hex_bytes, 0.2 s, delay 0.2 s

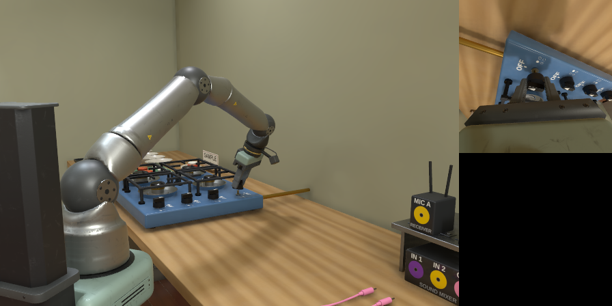R 27 358 1453, -36 91 23, -53 1 -85, 35. Base. Camera 1307, 0 17 99, 100 1 0

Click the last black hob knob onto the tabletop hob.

838802879800800800C5F800800800
